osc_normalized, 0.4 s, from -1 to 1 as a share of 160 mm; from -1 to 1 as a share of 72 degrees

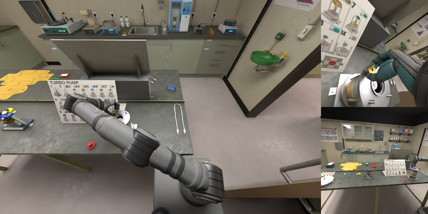R 391 428 199, 4 -3 -100, 82 -57 5, 20, tips 11 23 104, 19 55 105, 5 55 104. Base. Head 0 50. Camera 15 160 687, 64 0 -77, 0 -100 0

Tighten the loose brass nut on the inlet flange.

[0.000, 0.000, 0.000, -0.001, 0.005, -0.025, 0.89, -0.002, -0.010, 0.006, 0.000, 0.000, 0.000, 0.000, 0.000, 0.000, 0.000, 0.000, 0.000, 0.000, 0.000]
